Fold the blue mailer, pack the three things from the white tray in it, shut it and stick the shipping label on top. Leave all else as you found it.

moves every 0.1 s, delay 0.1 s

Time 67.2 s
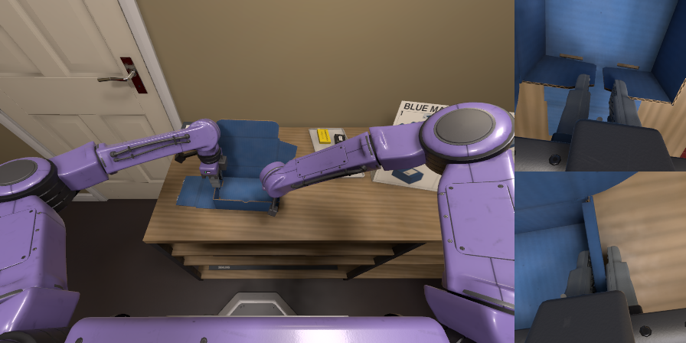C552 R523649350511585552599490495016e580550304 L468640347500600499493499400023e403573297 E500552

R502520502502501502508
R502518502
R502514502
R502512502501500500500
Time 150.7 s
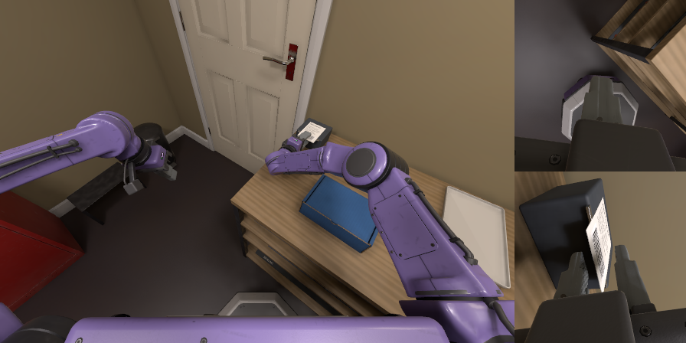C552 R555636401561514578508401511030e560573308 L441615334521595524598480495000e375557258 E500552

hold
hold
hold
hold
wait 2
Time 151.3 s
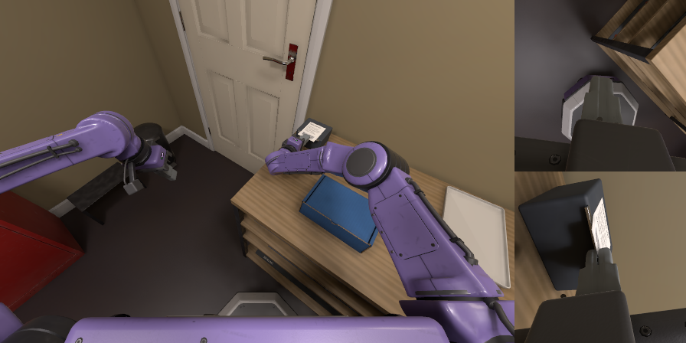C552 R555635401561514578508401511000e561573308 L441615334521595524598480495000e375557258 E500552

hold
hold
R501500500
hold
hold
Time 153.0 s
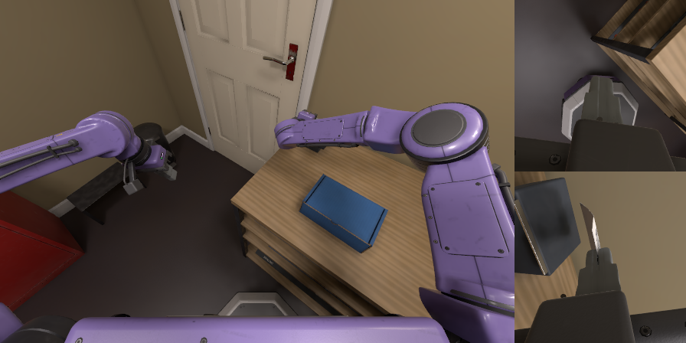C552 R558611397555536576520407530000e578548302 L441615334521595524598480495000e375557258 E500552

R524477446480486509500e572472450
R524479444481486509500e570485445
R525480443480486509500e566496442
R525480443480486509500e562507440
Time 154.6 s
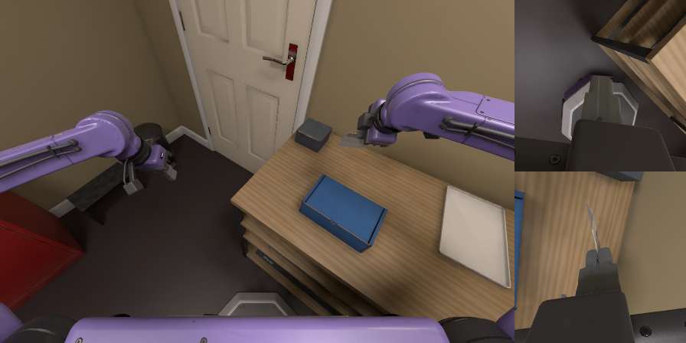C552 R577592353512582556516443580000e627543260 L441615334521595524598480495000e375557258 E500552

R501500499
hold
hold
hold
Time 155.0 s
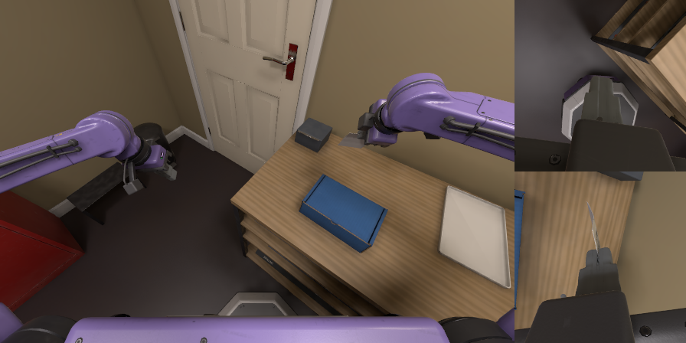C552 R578592353512582556516443580000e627543260 L441615334521595524598480495000e375557258 E500552

B499500497
B498500487
B495500473
B493500459
R502500499 L502499500 B490500447
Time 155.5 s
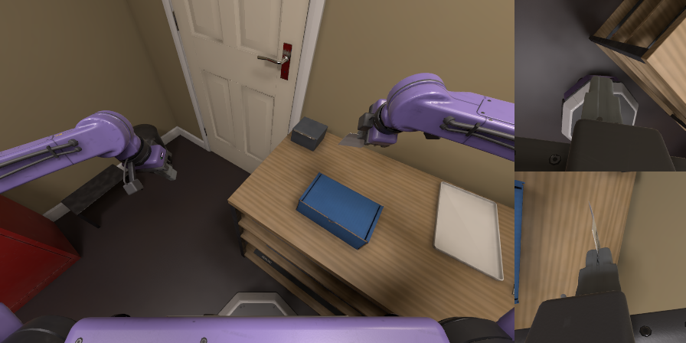C552 R578592353512582556516443580000e627543259 L441615334521595524598480495000e375557257 E500552

R502500499 L502499500 B489501437
R502500499 B487501430
L501500500 B487501427
B486501427
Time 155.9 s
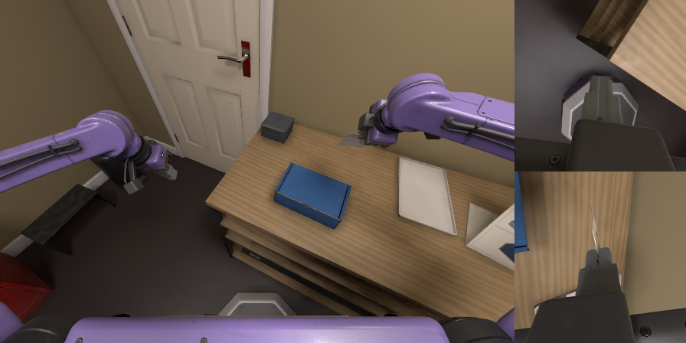C552 R578592353512582556516443580000e627544259 L441615334521595524598480495000e375556258 E500552

B487501428
B487501432
B489501439
B491501449
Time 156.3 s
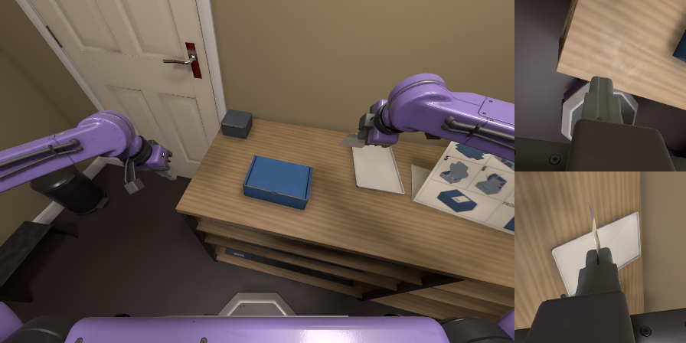C552 R578592353512582556516443580000e627544259 L441615335521595524598480495000e375556258 E500552

L499500500 B493500461
R498500501 B495500475
L498500499 B498500489
R497500501 L498500499
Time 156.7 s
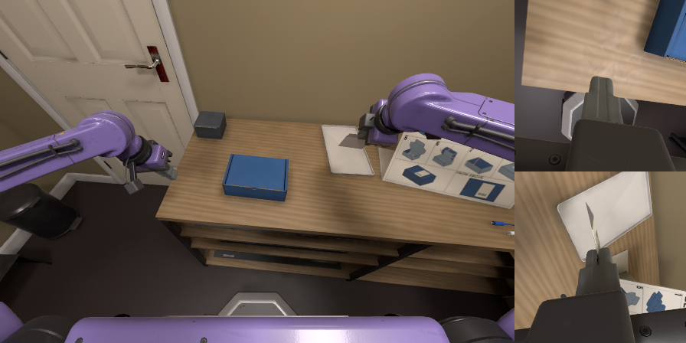C552 R578592353512582556516443580000e627544259 L441615335520595524598480495000e375556258 E500552

R498500501
hold
hold
hold
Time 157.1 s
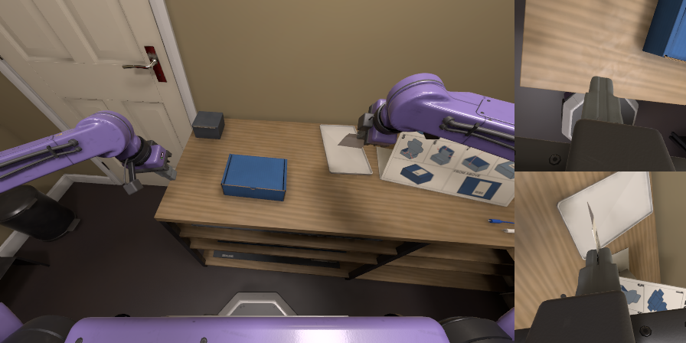C552 R578592353512582556516443580000e627543259 L441615334521595524598480495000e375557257 E500552

R479508499506499499500 L517502514497502498500
R458516499513499498500 L533505528494503497500
R443523498517498497500e478483527 L545506539493504496500
R442524499518498497500e470482534 L548507541492504495500
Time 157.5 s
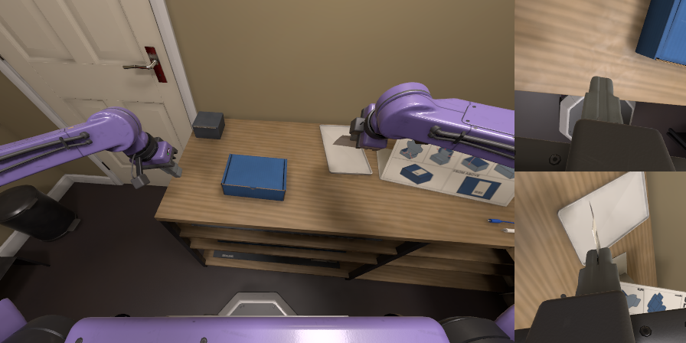C552 R571594353513578562515437576000e625541263 L446616339523595520597478494000e379552265 E500552

R441522497518498497500e461482541 L549506540493504494500
R440521496518497498500e451484545 L549506539493504494500
R440521496519497498500e443489548 L548505539493504494500
R440522497519497498500e434497549 L548506540493504494500
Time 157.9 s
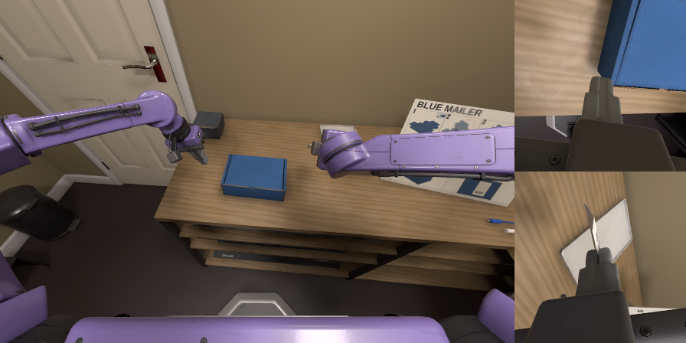C552 R550602352515561578511421560000e611534276 L463618353529595509596472492000e395548285 E500552

R440522497518497498500e427505547 L549506540493504494500
R440521496518497498500e423512542 L546506538493504495500
R440521495518498497500e421522537 L532503525496503496500
R440521495518498497500
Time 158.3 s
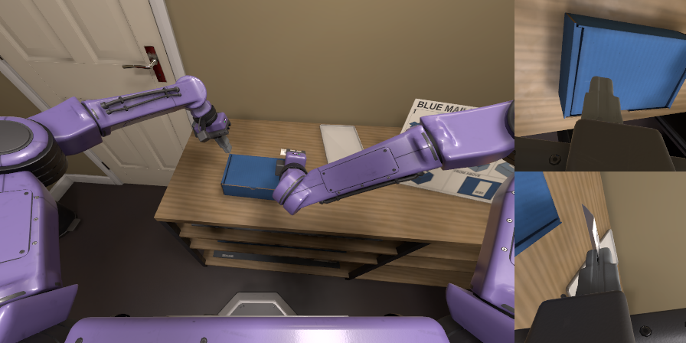C552 R528610351514541590506409540000e585534293 L481620368535594497593465490000e416555300 E500552

R440520494518497497500
R443519493517497498500e430536511 L499499500
R461513495512498499500
hold
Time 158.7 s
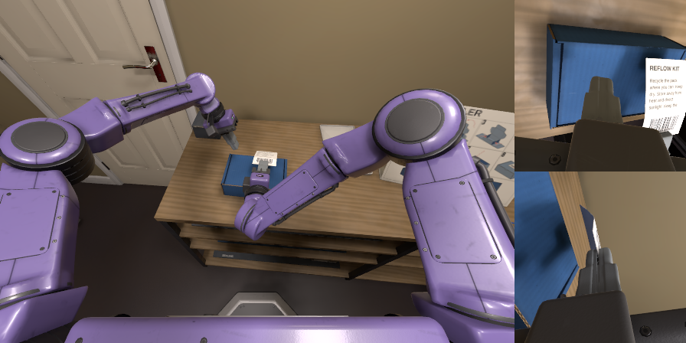C552 R506618349512519597502402519000e556546302 L485620371537593496592462489000e421557302 E500552

hold
hold
hold
hold
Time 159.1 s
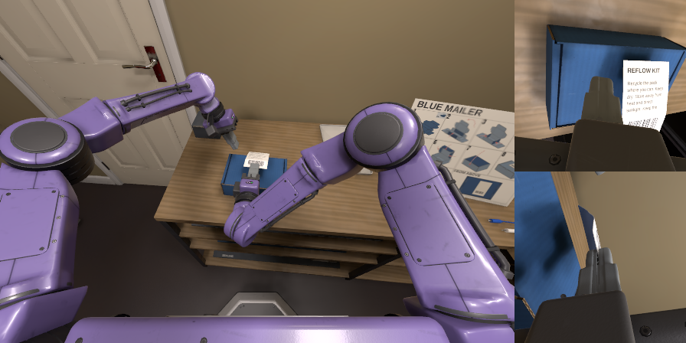C552 R501619348512514598502401514000e550549302 L485620371537593496592463489000e420557302 E500552

R500500500
R500500500 L500501500
hold
R499500500
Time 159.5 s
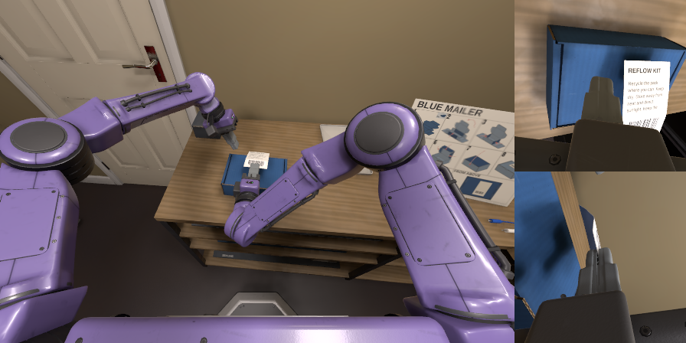C552 R502619348511514598502401514000e551549302 L485620371537593496592463489000e421557302 E500552

hold
hold
hold
R500510499503500499500
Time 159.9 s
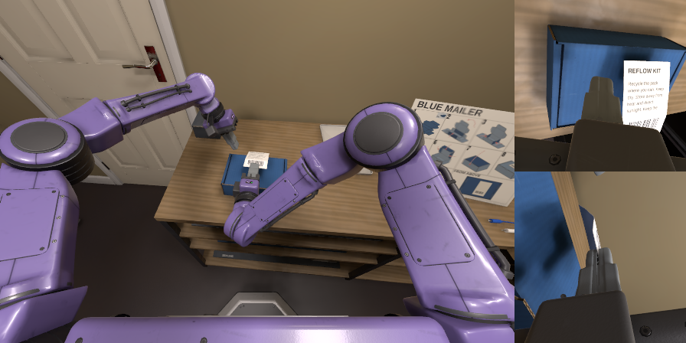C552 R501620348511514598502401514000e551549302 L485621371537593496592463489000e421557302 E500552

R500520497506500499500 L503500500
R499524497506499499500 L520505497
R499520498504499500500e490521503 L539510494
R500515499e498518504 L553515491
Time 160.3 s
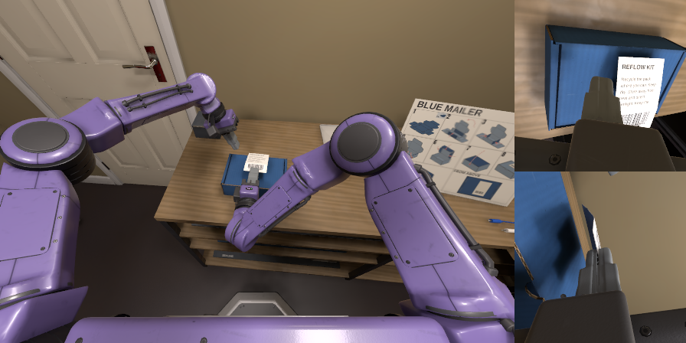C552 R501625348511509599501400509000e546554303 L487621371537593496592462489000e422557303 E500552

R502512499e505515505 L553518491
R501510499494500501500e507505503 L536527494500499500500
R500509498487500501500e512496502 L516534497
R498508498483500502500e517490502 L503530500
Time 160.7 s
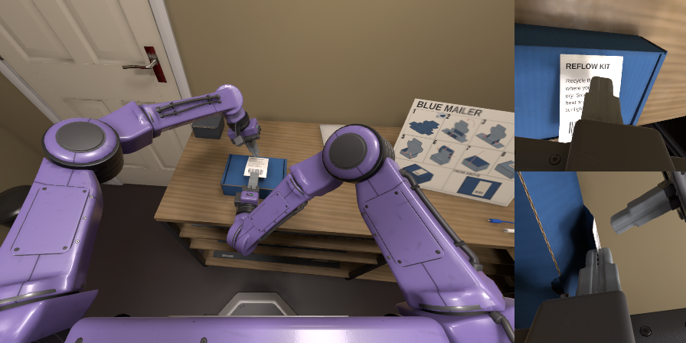C552 R501630347511509599501400509000e546560304 L504628368537593496592463489000e432560306 E500552

R499507498482500502500 L500520500
R500506499482500502500 L500509500
R500505500483500502500 L500504498
R500504500488500501500 L499497488
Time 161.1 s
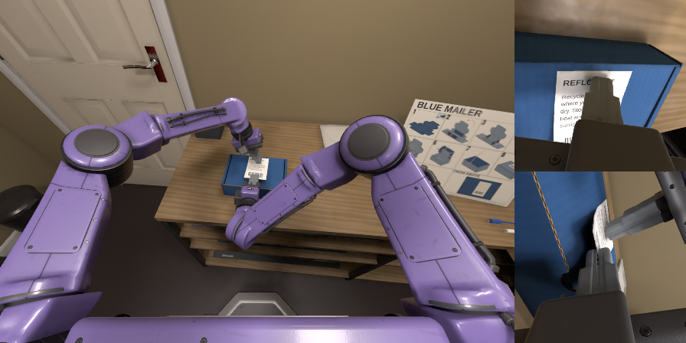C552 R501633347511531595503405530000e553556305 L505636368537593497592462490000e434563307 E500552

L498491477e480487495
R500501500498500500500 L497494470
L496500473
L497508482
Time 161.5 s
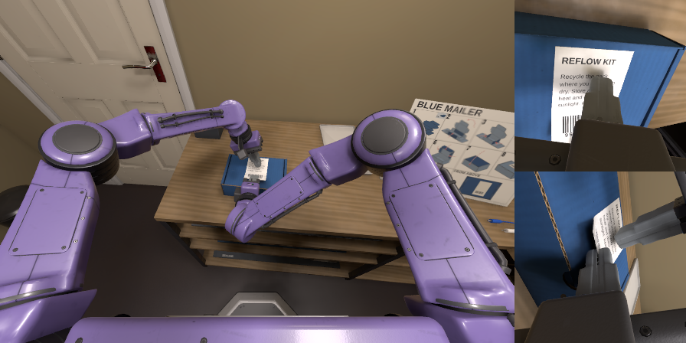C552 R501634347510541591505409540000e556554305 L505634361537593497592463490000e428560305 E500552

L499510492
L500508498
hold
hold
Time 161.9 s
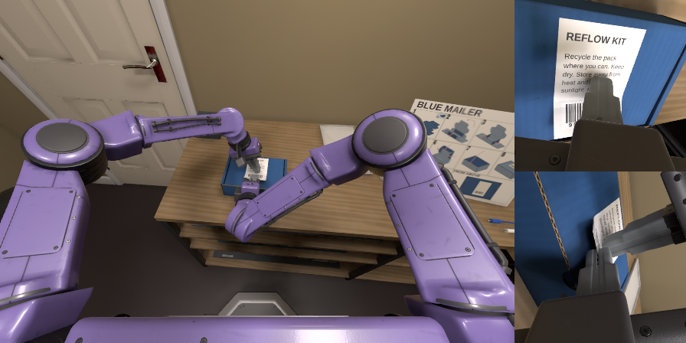C552 R501634347510541591505409541000e556554305 L504636357538593497592462490000e426559304 E500552

R500496500500500500514
R500493498
R499492492
R498492484
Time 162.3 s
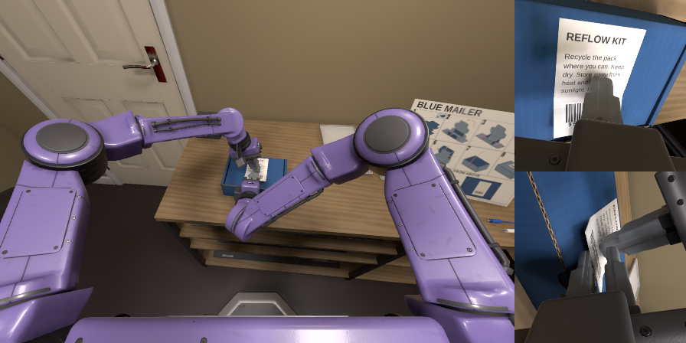C552 R501633347510541591505409541014e557553305 L504636357538593497592462490000e425559304 E500552

R497491479e497494498
R500490480500500500504e500494498 L499502500
R513485480 L499491496
R530479480500500500508 L498480490
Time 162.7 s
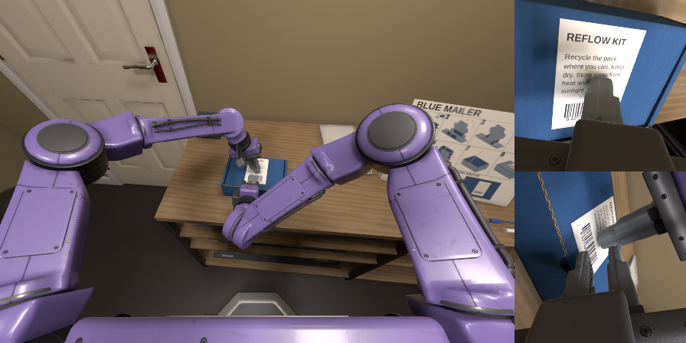C552 R500630341510541591505409541018e556551304 L504636357538593497592462490000e426559304 E500552

R548476490e541473490 L498478477
R561478502501501499507e559476488 L497488467
R568481512e570480483 L498506473
R570482515500501500507e574482474 L498520487
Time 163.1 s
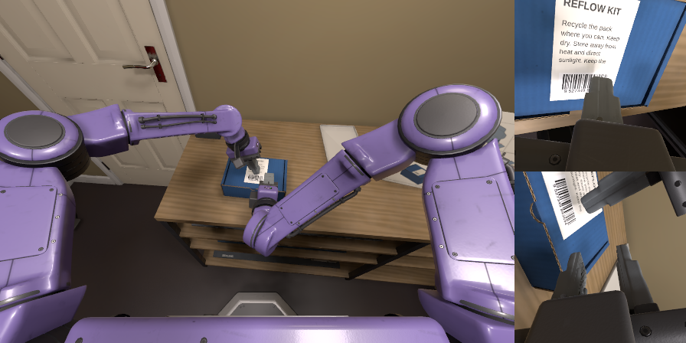C552 R516622337509541591504409540033e570542301 L503630350537593497592463490000e421552301 E500552

R570482516e574484465 L499522497
R565483514e569488459 L500517499
R544488508
hold
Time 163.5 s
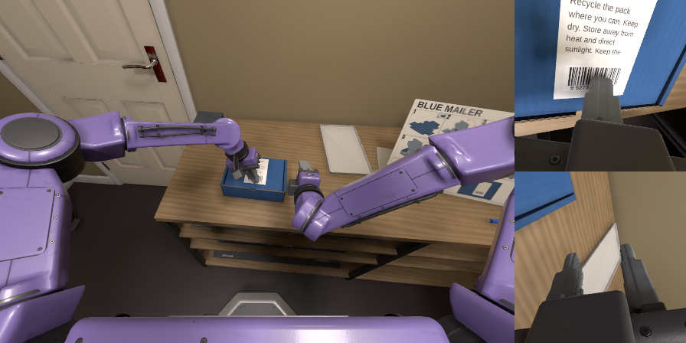C552 R541615342510541591505409540040e597536289 L503636346537593496592462490000e420554301 E500552

L500505500
hold
hold
hold
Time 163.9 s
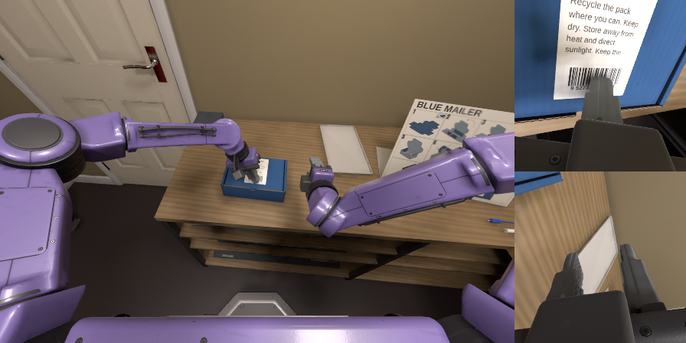C552 R546614343510541591505409540040e602535285 L503637346538593497592462490000e420554302 E500552

hold
hold
R500501502
hold
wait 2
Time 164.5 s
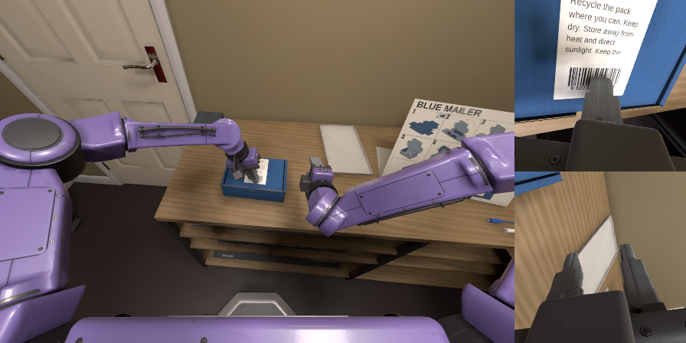C552 R546614343510540591505409540040e602535286 L503636346538593497592462490000e420554302 E500552

L496484501e495495497
L489465502499501501510e488488492
L475456504500500500509
L460462504500500500512
L450470505
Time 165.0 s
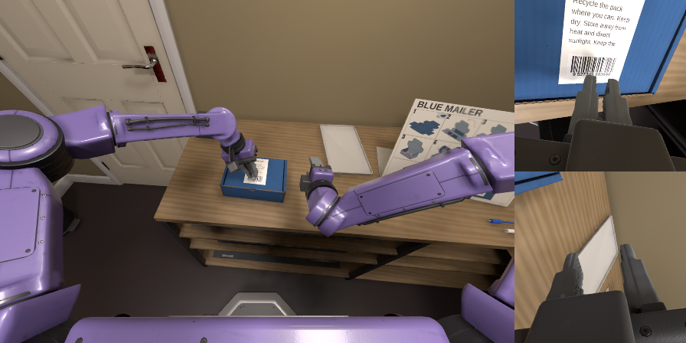C552 R546614343510541591505409540040e602535285 L499627346537593496592463490010e416551298 E500552

L446475507499500500513
L445477508e468500480
L445477508500501500507
R500500500 L445477507
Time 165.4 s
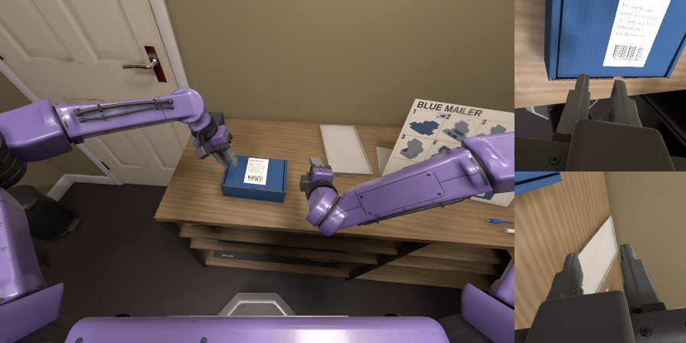C552 R546614343510541591505409540040e602535285 L480617349537593496592462490023e403548291 E500552

L448479506
L464486504499500501500
hold
L496499501
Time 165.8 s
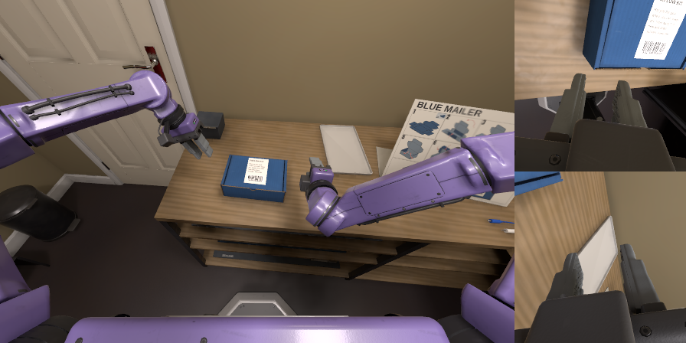C552 R546614343510541591505409540040e602535286 L462609351538592496592462490030e395548284 E500552

hold
hold
hold
hold
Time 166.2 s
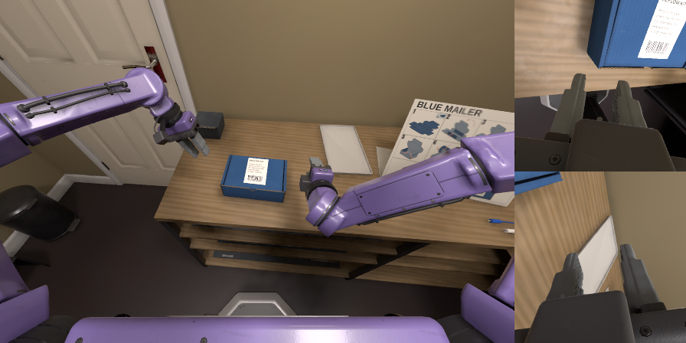C552 R546614343510541591505409540040e602535285 L461609351537593496592463490030e395548284 E500552

hold
hold
hold
hold
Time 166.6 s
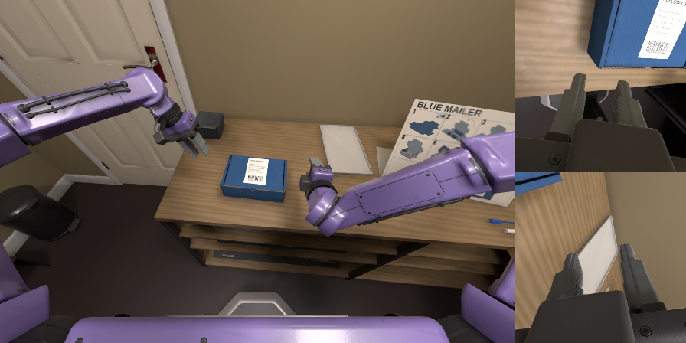C552 R546614343510541591505409540040e602535285 L461609351537593496592463490030e395548284 E500552

hold
hold
hold
hold
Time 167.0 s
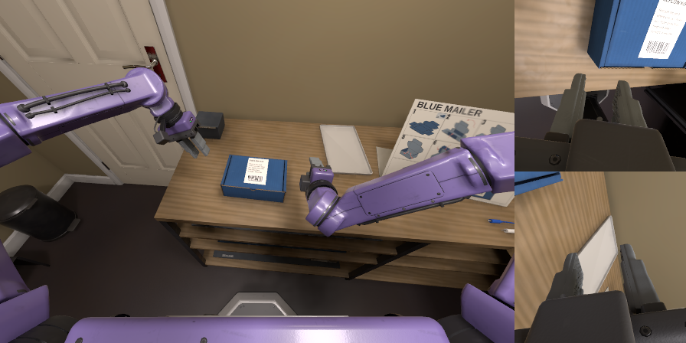C552 R546614343510541591505409540040e602535285 L461609351537593496592463490030e395548284 E500552

done
